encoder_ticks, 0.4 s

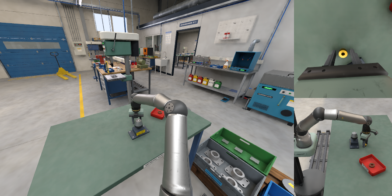R joints 47 47 53 79 -38 73 -140, 613 -167 14, 0 0 -100, -52 -86 0, 46. Torso joints 407. Camera 11 102 569, 76 -46 -45, -52 -85 0
2587,2586,2656,2949,1613,2873,450,46,407

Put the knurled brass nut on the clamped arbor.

2587,2586,2656,2949,1613,2873,450,0,407
